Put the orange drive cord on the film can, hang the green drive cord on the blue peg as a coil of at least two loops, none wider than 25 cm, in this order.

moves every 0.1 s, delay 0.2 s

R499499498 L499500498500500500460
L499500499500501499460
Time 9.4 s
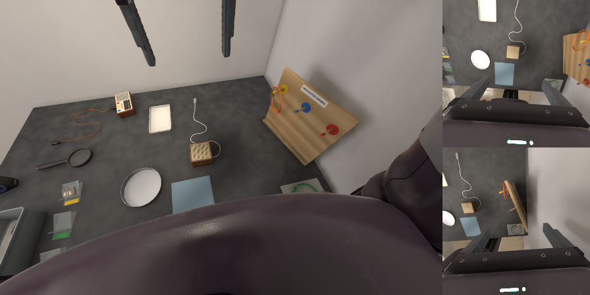C560 R564519339500600500598500521110e527482272 L485535313500600500598500521110e442478248

L500500499501502498460
L501501500502504496500
L503503500502507493500
L504505501503510490460e464508511
L506507503504512489460
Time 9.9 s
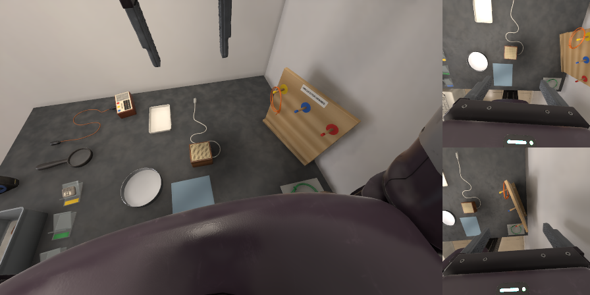C560 R564519338500600500598500521110e527482272 L486536314504600502599495516093e438478250

L509510504505513488460
L511513505506513488473
L513516506506513488500e465525523
L514517507507512488500e469529526
R500500499 L515519508507512488500e473529523
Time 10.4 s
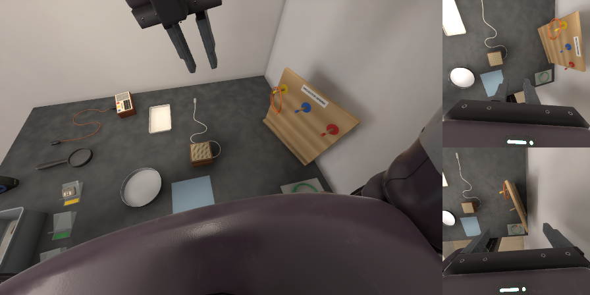C560 R564519338500600500598500521110e527482272 L490541316524597506597477495030e418486257

L516521509508512488500
L518522510509511489500
L519523510509511489500
L519525510510511489500
L520526511510511489500
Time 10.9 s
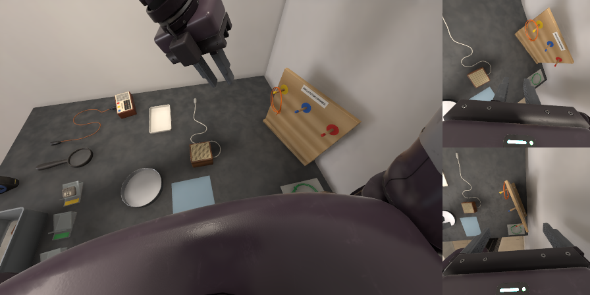C560 R564520338500600500598500521110e527482272 L500553322548587511584458466030e405500268

L520526511511511489500
L520526512511510489500e495523513
L521526512512509489500
L521525511512509490500
L521525511513509490500
